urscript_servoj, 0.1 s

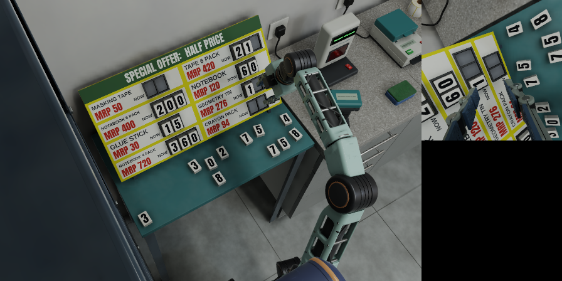R joints 52 27 57 68 -19 73 86, 615 -121 203, 38 6 -92, -92 -5 -38, 50. Torso joints 178. Base. Camera -84 331 1334, 45 -17 -87, -33 -94 2
servoj([0.8995, 0.4707, 0.9894, 1.1919, -0.3247, 1.2797, 1.4976])
rq_move(163)
set_torso([0.178])
set_base([0.000, 0.000, 0.0000])

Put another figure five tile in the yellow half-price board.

servoj([0.8402, 0.5192, 0.9561, 1.2457, -0.3867, 1.3496, 1.5880])
